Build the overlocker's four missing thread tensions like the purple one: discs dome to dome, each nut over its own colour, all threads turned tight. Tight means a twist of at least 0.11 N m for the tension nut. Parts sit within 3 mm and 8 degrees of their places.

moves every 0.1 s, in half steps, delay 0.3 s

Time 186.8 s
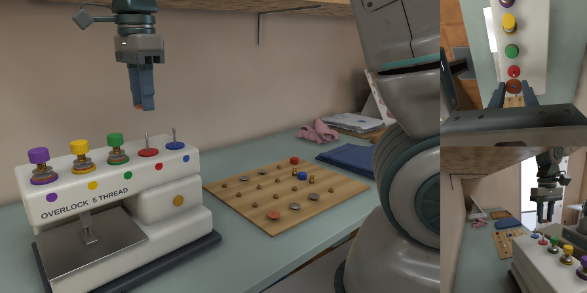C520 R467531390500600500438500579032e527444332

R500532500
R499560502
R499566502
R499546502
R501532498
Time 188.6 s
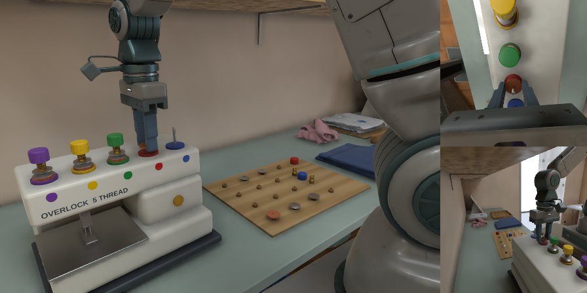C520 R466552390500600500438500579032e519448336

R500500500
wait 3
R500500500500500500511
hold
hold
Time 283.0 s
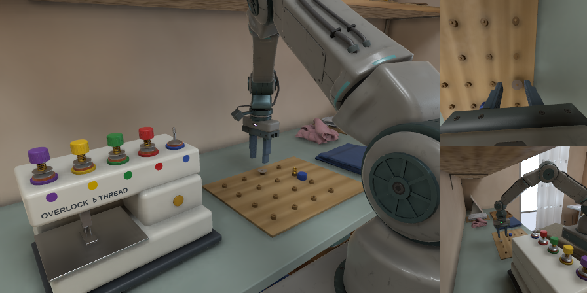C520 R534590464500600499438501579043e528480391

hold
hold
hold
R500524500
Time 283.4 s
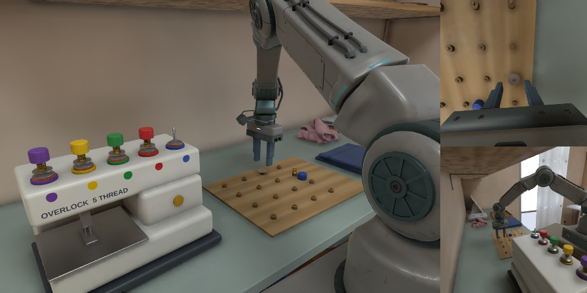C520 R537593468500600500438500579043e530486395

R500546500
R500548500
R499528502
R500510500
hold
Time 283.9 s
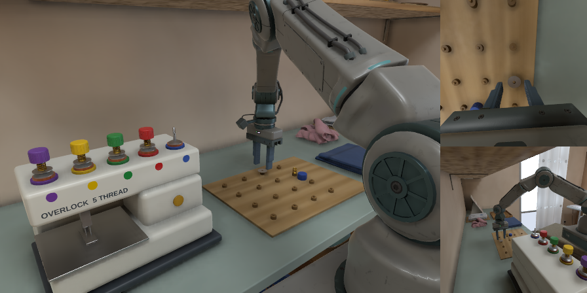C520 R537598468500600500438500579043e530488396

hold
R500498500500500500477
hold
R500500500
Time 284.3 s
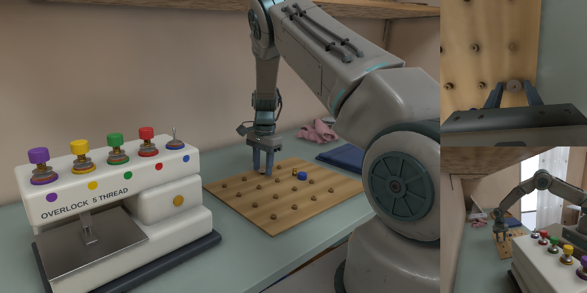C520 R537602468500600500438500579043e530490397

hold
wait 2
R500490500
R498478499
R493458492
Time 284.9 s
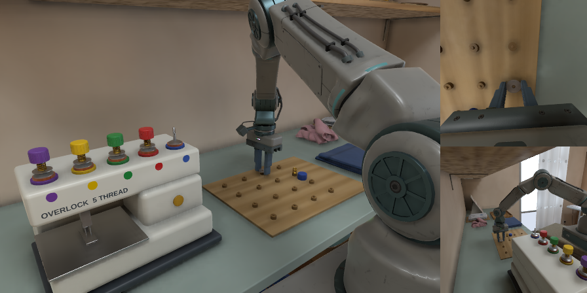C520 R537602468500600500438500579029e530490397

R487442481
R474426461
R460418444
R450418431
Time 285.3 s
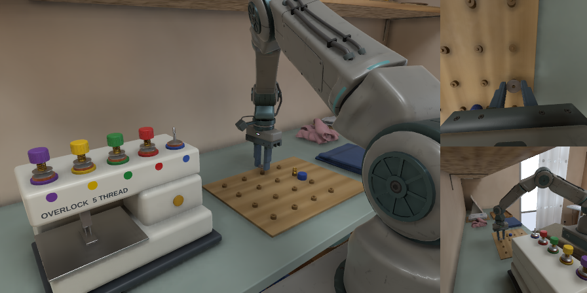C520 R536596467500600500438500579029e530487396

R447422425
R447426425
R445428424
R443428423
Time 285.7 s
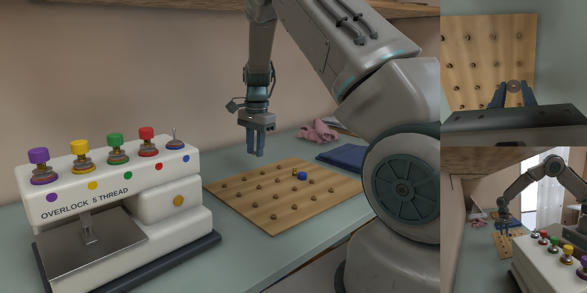C520 R526578454500600501438500579029e525470380

R446428422
R444428421
R444430421
R443430423
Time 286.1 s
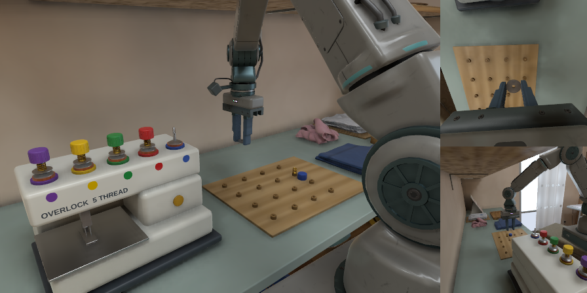C520 R516565440500600500438500579029e524460368

R443430423
R442430425
R440432424
R435436426
